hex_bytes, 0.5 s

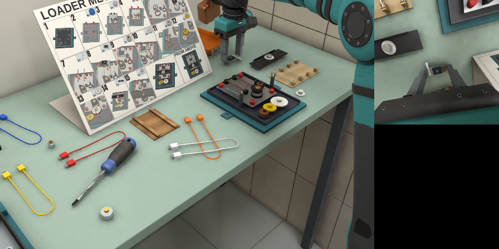R 130 584 1116, 0 100 0, -75 0 -67, 52. Base. Camera 1460, 0 61 80, 100 0 0

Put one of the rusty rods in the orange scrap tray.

C978985D0804808800E1F800800800
